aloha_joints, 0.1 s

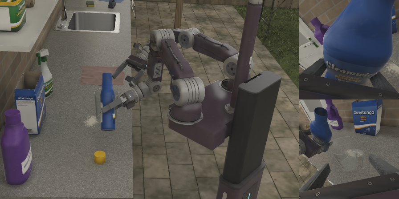R joints 0 73 49 63 74 -119, 576 34 171, 0 86 -51, 100 0 -1, 110. L joints -25 59 115 -84 69 -49, 445 279 138, 34 87 -36, 60 -50 -63, 100. Torso joints 806. Camera -743 1357 1095, 57 -67 -48, -74 -67 6
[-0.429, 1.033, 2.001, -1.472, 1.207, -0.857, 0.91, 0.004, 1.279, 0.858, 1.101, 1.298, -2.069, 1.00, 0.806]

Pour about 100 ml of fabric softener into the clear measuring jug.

[-0.441, 1.052, 1.956, -1.410, 1.273, -1.028, 0.82, 0.005, 1.276, 0.865, 1.102, 1.297, -2.075, 1.00, 0.806]
